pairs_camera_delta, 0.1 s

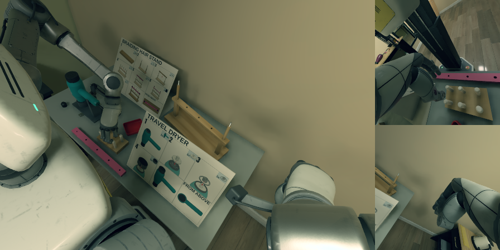R 203 143 402, 11 52 85, 65 -68 33, 0, tips 23 48 87, 19 51 134, 6 47 80, -10 43 71. L -337 38 851, -12 60 79, 4 -79 61, 47, tips 13 -19 134, 26 -82 135, 7 -82 135, -11 -44 71. Base. Camera 861, 11 -61 -78

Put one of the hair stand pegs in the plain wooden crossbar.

R: position x=+0 y=+0 z=+0 rotation rx=-0.1 ry=+0.0 rz=+0.0 thumb thumb_x=+0 thumb_y=+0 thumb_z=+0 index index_x=+0 index_y=+0 index_z=+0 middle middle_x=+0 middle_y=+0 middle_z=+0 ring ring_x=+0 ring_y=+0 ring_z=+0 | L: position x=-3 y=+13 z=+16 rotation rx=+0.1 ry=-2.8 rz=-4.6 thumb thumb_x=-1 thumb_y=+0 thumb_z=+0 middle middle_x=+0 middle_y=+1 middle_z=+0 ring ring_x=+0 ring_y=+0 ring_z=+0
